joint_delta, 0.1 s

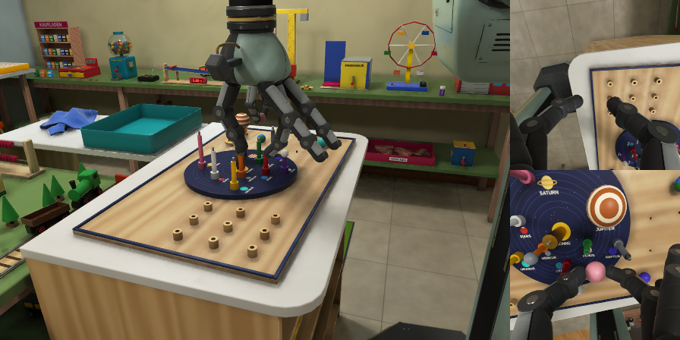R joints 108 23 -116 101 -71 12 -88, 517 -117 158, -1 -4 -100, -26 -96 4, 20, tips 0 -19 145, 23 88 141, 0 18 146, -23 81 144. L joints 140 67 -132 127 -83 17 -53, 407 361 252, 0 0 -100, 96 -28 0, 27, tips 0 23 145, 23 -103 129, 0 -22 146, -23 -103 129. Torso joints 761. Base. Camera 276 857 435, 24 -89 -40, -97 -25 -3

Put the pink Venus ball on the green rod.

R484487503482507493519485t500511496i500501500m500484494r500499500 L500500500501500501501501t500500500i500500500m500500500r500500500 B500500500
